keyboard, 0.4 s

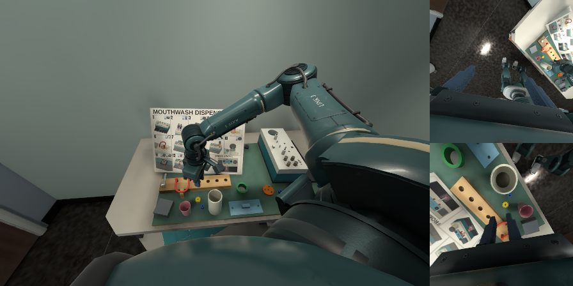R -58 464 306, 0 100 0, -34 0 -94, 22. L -436 -1 54, 0 100 0, 82 0 57, 110. Base. Head -35 42. Camera 619, 0 67 74, 100 0 0

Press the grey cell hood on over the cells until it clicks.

R> a89 f19 s28 q5
